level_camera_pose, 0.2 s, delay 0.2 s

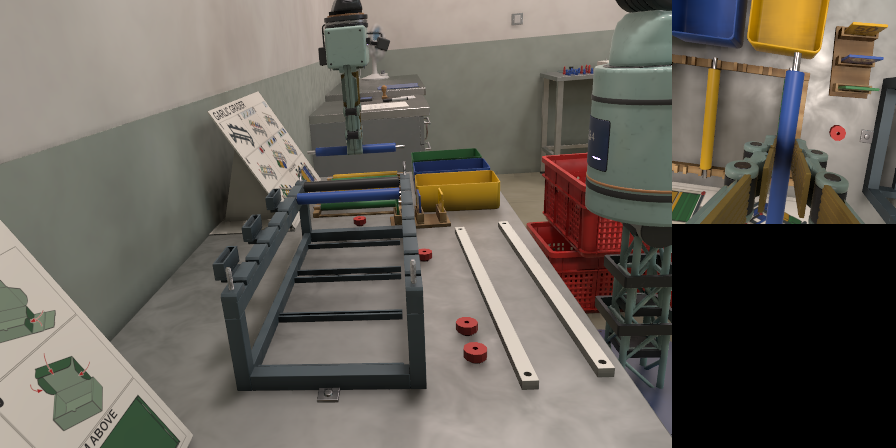R 23 211 1160, 0 100 1, -11 1 -99, 19. Base. Camera 372, -3 32 95, 100 9 0
R506553540500600501489501401019 B500500500

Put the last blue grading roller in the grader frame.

R504546516500600500489500401011
